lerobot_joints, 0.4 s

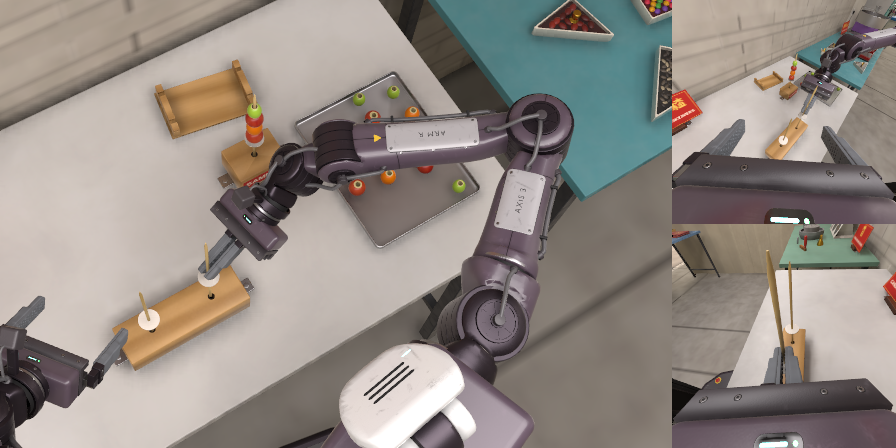R joints 100 73 -110 119 -30 29 -115, 452 -106 1001, 12 83 -54, 99 -14 0, 4. L joints 84 65 -57 113 -60 30 -95, 488 102 1174, 21 -81 -55, -95 -29 8, 110. Torso joints 704. Base. Camera 93 235 2405, 17 -35 -92, -78 -62 9
{"right_j1.pos": 99.9, "right_j2.pos": 73.4, "right_j3.pos": -109.6, "right_j4.pos": 119.2, "right_j5.pos": -29.7, "right_j6.pos": 28.6, "right_j7.pos": -114.6, "right_grip.pos": 3, "left_j1.pos": 84.0, "left_j2.pos": 65.1, "left_j3.pos": -56.8, "left_j4.pos": 112.9, "left_j5.pos": -60.3, "left_j6.pos": 30.0, "left_j7.pos": -95.1, "left_grip.pos": 100, "t1.pos": 703.9, "forward.pos": 0.0, "left.pos": 0.0, "turn_left.pos": 0.0}

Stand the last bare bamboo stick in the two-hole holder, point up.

{"right_j1.pos": 102.0, "right_j2.pos": 72.7, "right_j3.pos": -113.7, "right_j4.pos": 118.8, "right_j5.pos": -27.7, "right_j6.pos": 28.5, "right_j7.pos": -114.9, "right_grip.pos": 0, "left_j1.pos": 84.3, "left_j2.pos": 65.0, "left_j3.pos": -56.7, "left_j4.pos": 112.8, "left_j5.pos": -60.5, "left_j6.pos": 30.1, "left_j7.pos": -95.0, "left_grip.pos": 100, "t1.pos": 701.8, "forward.pos": 0.0, "left.pos": -0.1, "turn_left.pos": 0.0}
